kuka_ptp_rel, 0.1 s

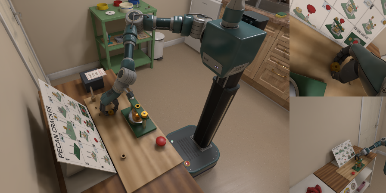R joints 92 36 -118 98 -134 55 -92, 608 -103 25, 1 0 -100, 100 -7 1, 26, tips 15 26 125, 24 68 125, 6 66 126, -10 41 66, -21 39 60. Torso joints 719. Base. Camera 728 528 746, -32 -64 -70, -90 44 2

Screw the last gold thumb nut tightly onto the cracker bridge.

GRIP(23.9)
SET_thumb({thumb_x 0.0, thumb_y -1.9, thumb_z -0.3})
SET_index({index_x 0.0, index_y -1.2, index_z 0.0})
